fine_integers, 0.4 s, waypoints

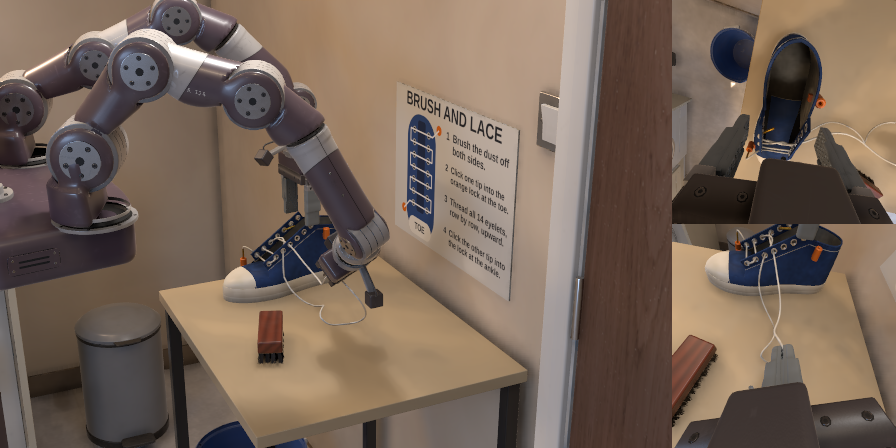R 471 -238 114, 25 74 -62, 94 -3 34, 1. L 531 -6 148, 1 0 -100, -3 -100 0, 77. Base. Camera -353 -1557 782, 50 80 -35, 85 -53 -1
47094,-23751,11439,-16912,-19275,-11410,54,53142,-593,14750,31407,-442,85,7749,0,0,0

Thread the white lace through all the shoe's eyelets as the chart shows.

47074,-23030,11439,-16896,-19267,-11441,0,52511,2164,18750,30811,-3951,2647,636,-17,10,-2
